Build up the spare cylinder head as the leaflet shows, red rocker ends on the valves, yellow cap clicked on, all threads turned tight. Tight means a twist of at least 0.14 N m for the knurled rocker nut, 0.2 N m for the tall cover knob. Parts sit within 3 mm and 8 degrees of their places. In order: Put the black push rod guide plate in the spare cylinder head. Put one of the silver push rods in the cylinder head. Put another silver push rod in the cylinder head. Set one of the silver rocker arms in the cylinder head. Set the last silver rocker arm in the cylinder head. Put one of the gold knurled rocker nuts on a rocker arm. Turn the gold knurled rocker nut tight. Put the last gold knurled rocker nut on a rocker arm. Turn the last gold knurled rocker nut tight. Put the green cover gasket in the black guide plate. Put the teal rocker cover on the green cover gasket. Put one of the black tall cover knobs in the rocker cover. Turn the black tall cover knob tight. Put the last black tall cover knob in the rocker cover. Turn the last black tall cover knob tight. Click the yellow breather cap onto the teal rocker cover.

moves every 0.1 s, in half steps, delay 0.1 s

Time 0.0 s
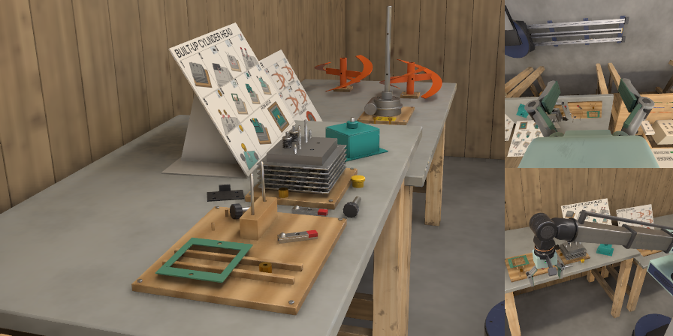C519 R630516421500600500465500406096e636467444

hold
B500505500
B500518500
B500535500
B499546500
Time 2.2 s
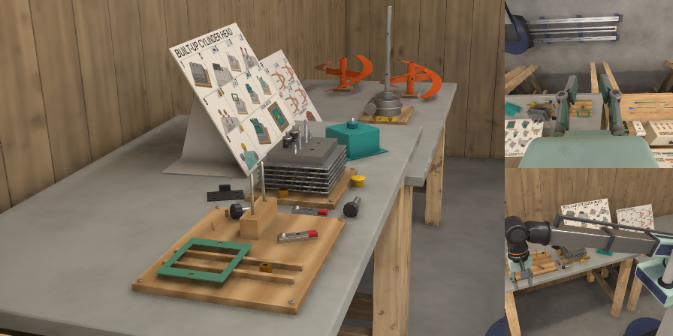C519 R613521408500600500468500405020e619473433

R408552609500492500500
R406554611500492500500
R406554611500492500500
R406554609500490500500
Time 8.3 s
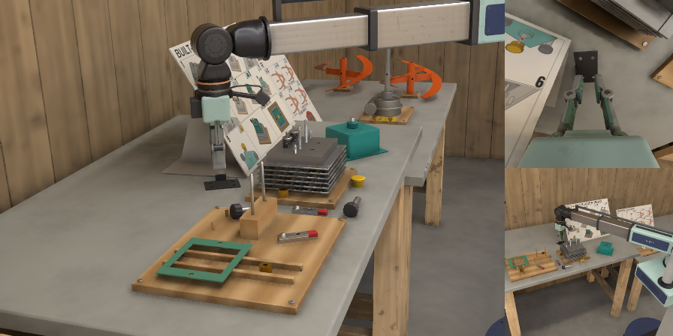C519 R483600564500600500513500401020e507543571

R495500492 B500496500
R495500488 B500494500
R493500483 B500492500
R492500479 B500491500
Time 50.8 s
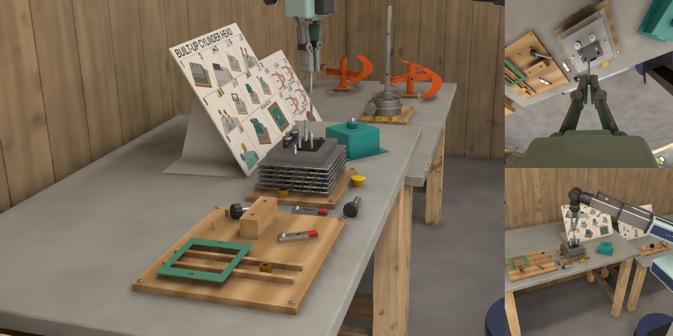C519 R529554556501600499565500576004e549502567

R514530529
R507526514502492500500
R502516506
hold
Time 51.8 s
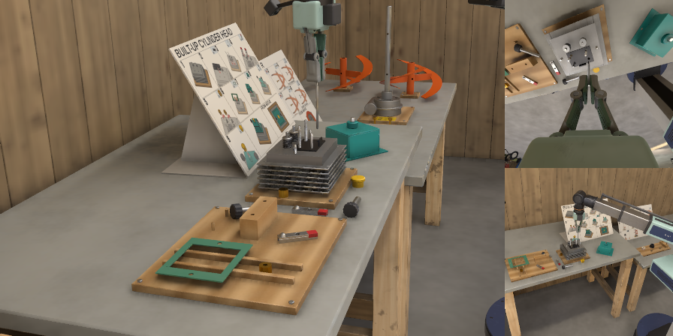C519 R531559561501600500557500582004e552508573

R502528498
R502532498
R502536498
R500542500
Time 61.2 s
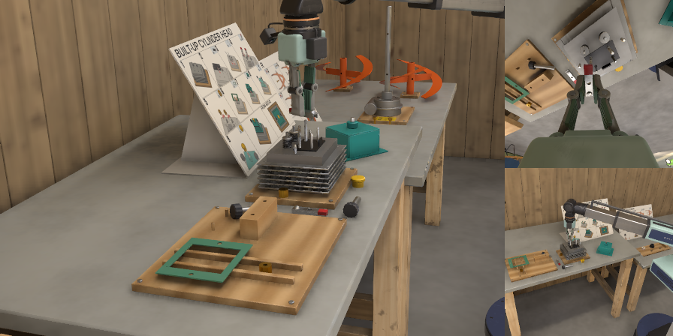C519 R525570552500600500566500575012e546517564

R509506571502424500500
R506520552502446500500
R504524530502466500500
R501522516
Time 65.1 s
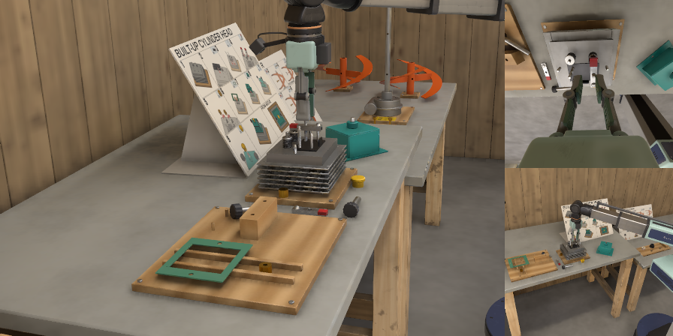C519 R526575559500600500533500594022e548522572

R497496380
R496522370
R496542370
R497558382500502500500
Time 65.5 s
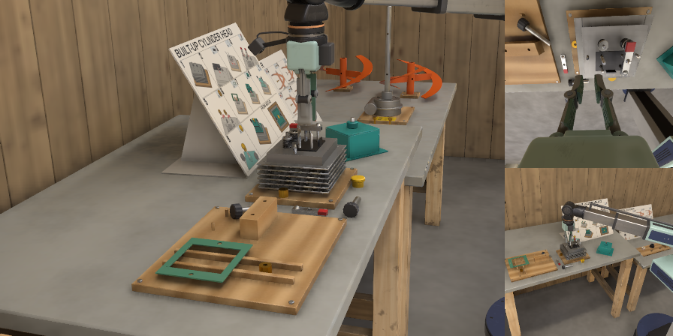C519 R525576539500600500533500594019e546522552

R498570400
R498578424
R500580448
R500576470
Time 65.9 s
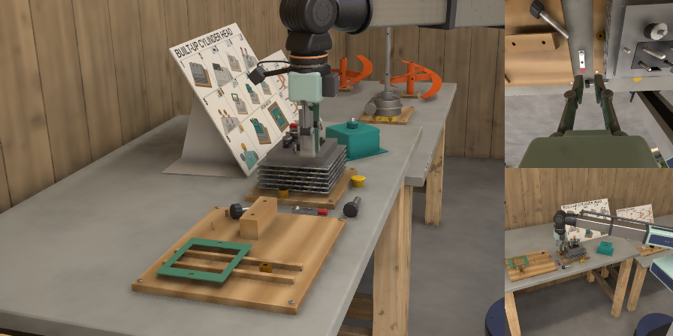C519 R525587525500600501534499594019e546531539

R501572486
R500562494
R500554498
R500540500
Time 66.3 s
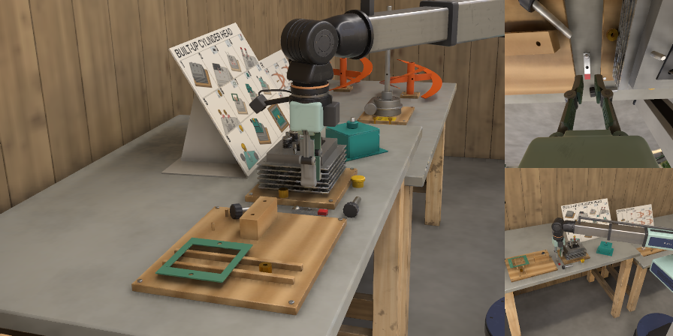C519 R525597523500600500534500594019e545541538

R500530500
hold
R500508500
hold
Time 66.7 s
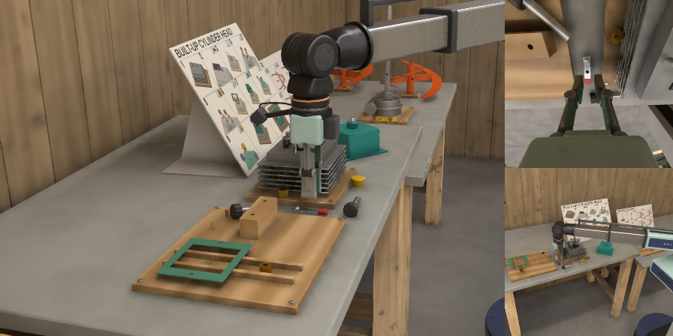C519 R525601523500600500534500594019e546544538

hold
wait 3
R498504500
R498510498500502500500
R496522498
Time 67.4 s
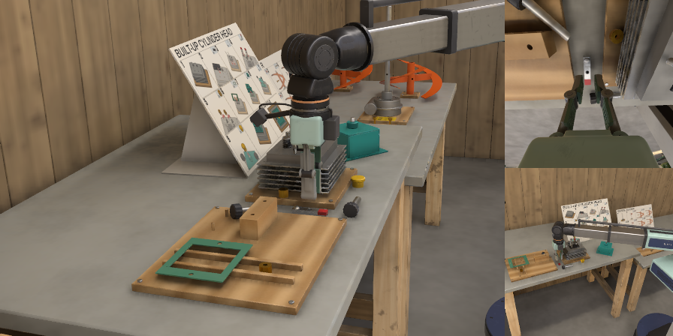C519 R525602523500600500534500594019e545544538

R496530498500504500500
R496536498
R496536498
R498532498
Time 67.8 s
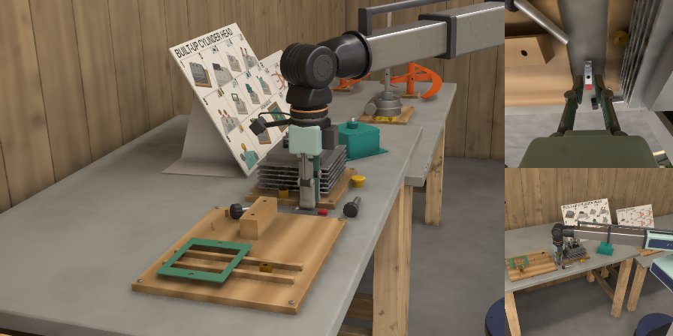C519 R524607523500600500536500593019e545549537

R498522500
R500512500
R500506500
hold
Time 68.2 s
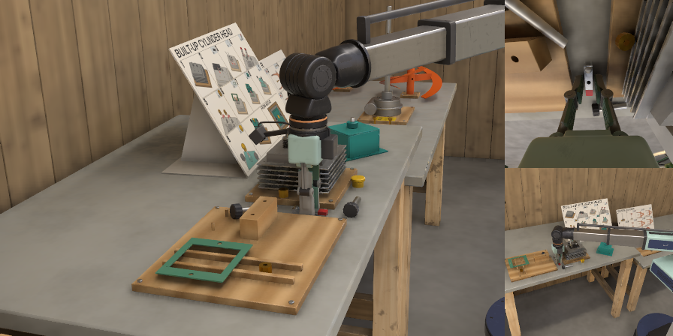C519 R524610523500600500536500593019e545551537

R500502500500500500481
hold
hold
hold
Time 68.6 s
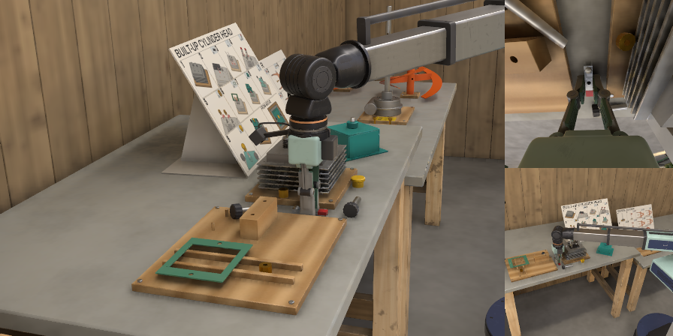C519 R524610523500600500536500593012e545551537

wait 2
R500492500
R500484500500502500500
R500464502500508500500
R500446506500518500500
R499430512500538500500
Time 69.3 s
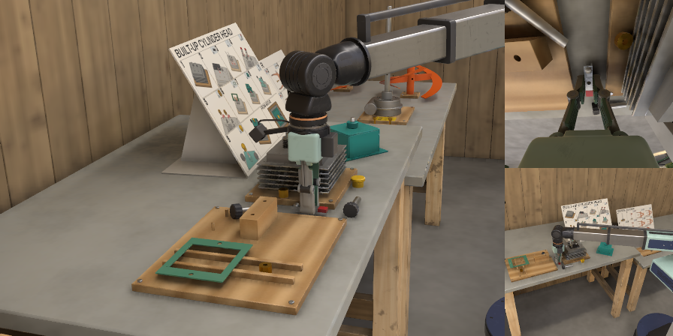C519 R524607523500600500538500592012e545548537

R500420520500558500500
R498422526500580500500
R498426532500596500500
R499438536500606500500
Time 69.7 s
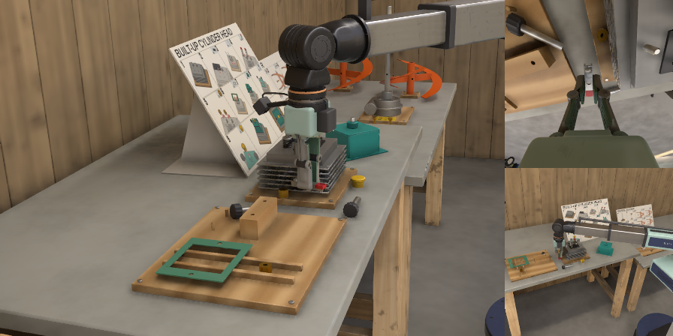C519 R524595526500600500565500576012e545537541

R497444536500610500500
R497450538500612498500
R497454538500614500500
R497456538500614500500
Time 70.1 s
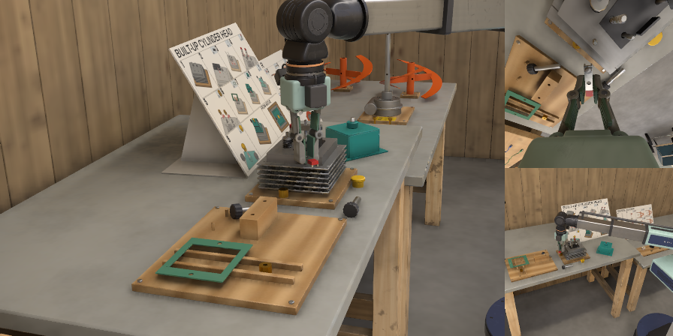C519 R524586531500600500596500527012e544530546

R499458538500614500500
R499460536500614500500
R499460536500614500500
R497462538500614500500
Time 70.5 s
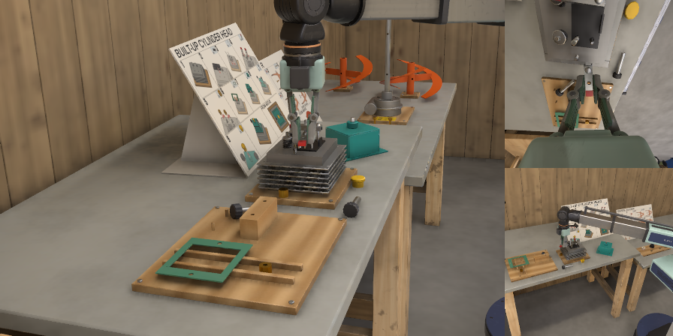C519 R523580537500600500596500474012e544525550

R497464538500614498500
R497464538500614498500
R499464536500614500500
R499468538502614500500
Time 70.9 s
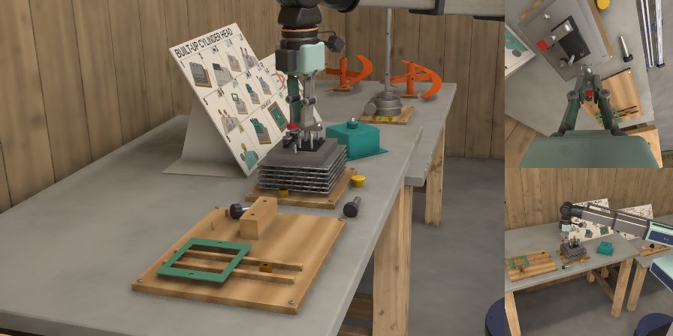C519 R523574543501600500557500418012e544519557

R497474538502614500500
R497486536500608500500
R496496532500600500500
R500510526500580500500
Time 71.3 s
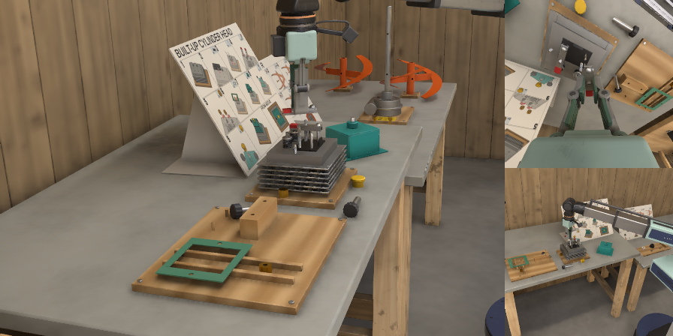C519 R522570549500600500501500400012e544516562

R500520520500560500500
R499524512500538500500
R498520506
R498514502
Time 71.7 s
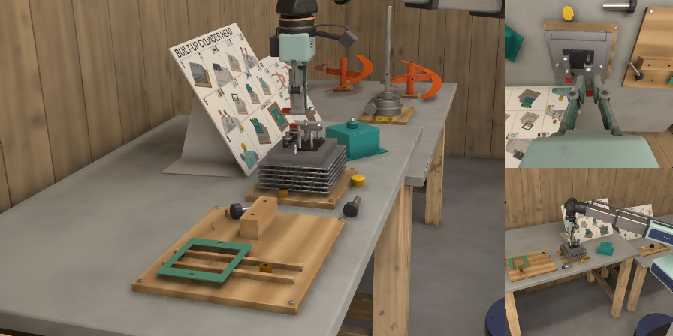C519 R522573552500600500469500405012e544519564

hold
hold
hold
hold
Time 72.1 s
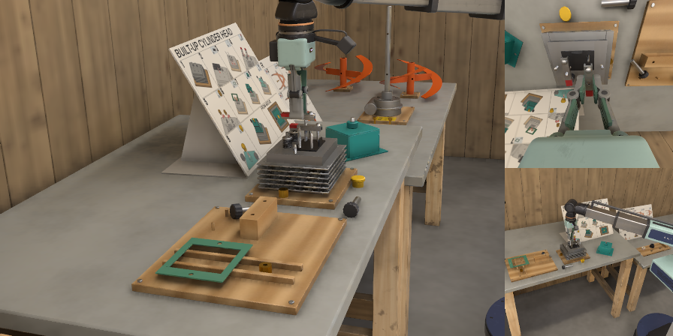C519 R522574552500600500467500406012e544520564

R502504500500502500500
R502508500
R502514500
R502518500
R502520500
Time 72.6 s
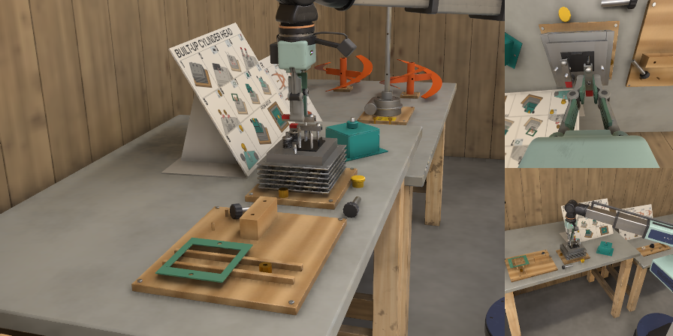C519 R522576552500600500466500406012e544522564

R502522500
R500524500
R500524500
R500522500
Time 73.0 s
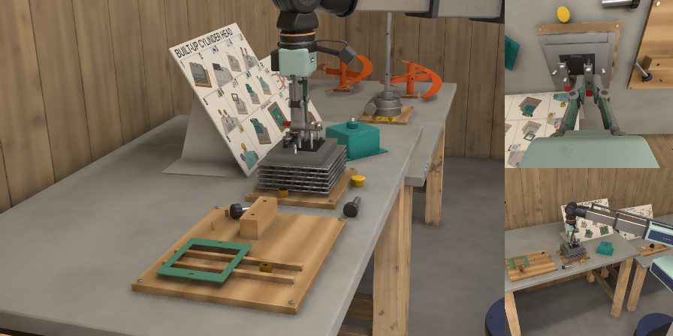C519 R523579552500600500466500406012e544525564

R500518500
R500514500
R500510500
hold
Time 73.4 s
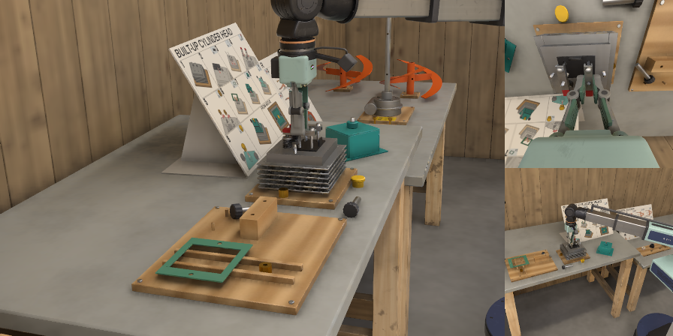C519 R523582552500600500466500406012e544527564

hold
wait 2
R500500500500500500510
hold
hold
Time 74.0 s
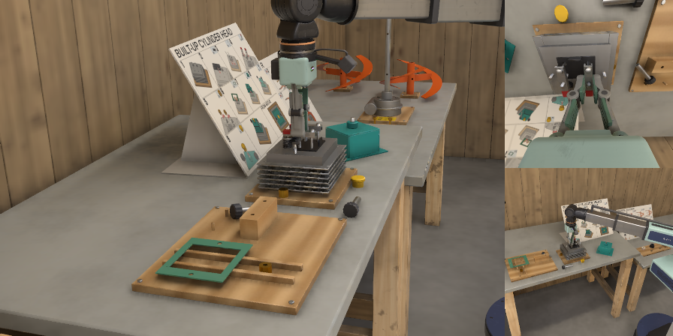C519 R523582552500600500466500406014e544527564

hold
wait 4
R500494500
R500484498500504500500
R498472496500514500500
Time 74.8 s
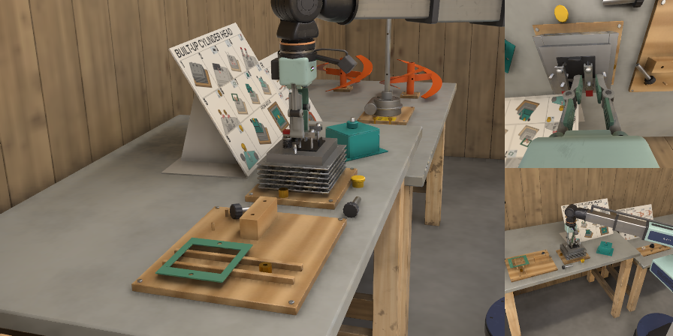C519 R523582552500600500466500406022e544527564

R495462490500528500500
R489460483500550500500
R486464475500570500500
R482476469500588500500
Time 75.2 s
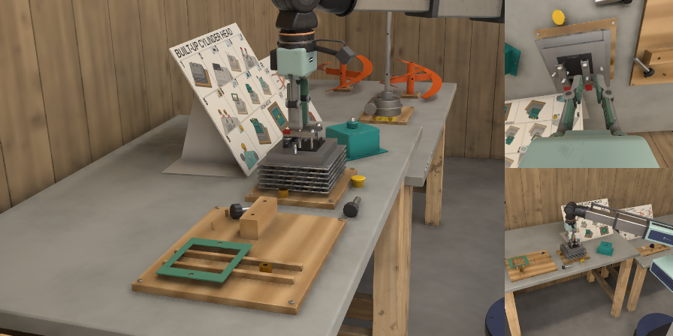C519 R522576551500600500451500413022e543522562

R479486467500600500508
R479498465500606500500
R479506463500610500500
R479516461500610500500
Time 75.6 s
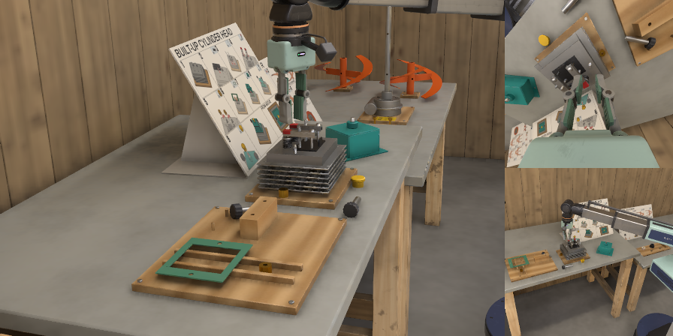C519 R519574546500600500418500443026e540520559

R479524463500610500500
R479538465500602500500
R482552471500592500500
R486566477500572500500
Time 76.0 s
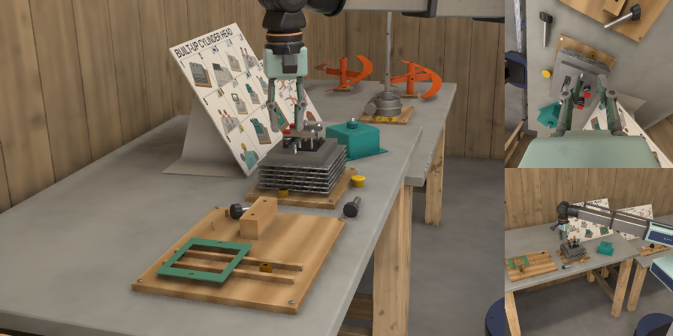C519 R515578540500600500400500505030e536525552

R491572483500552500500
R493570490500530500500
R498566494
R498560498500506500500
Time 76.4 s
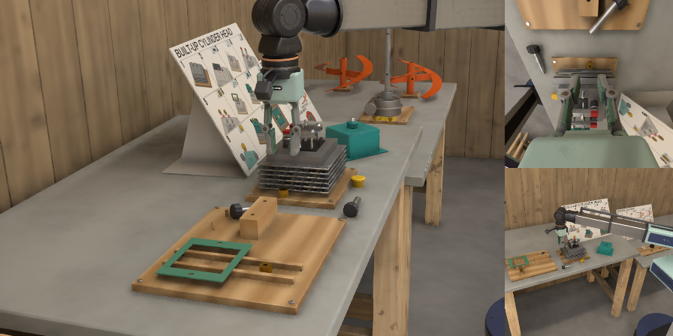C519 R514588537500600500405500531030e535532550

R500552500
R500540500
R500526500
R500516500
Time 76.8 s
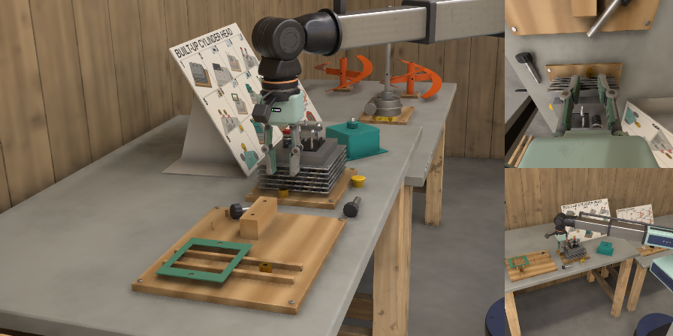C519 R514597537500600500406500534030e535540550

R500508500
hold
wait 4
R500504500
R498510498
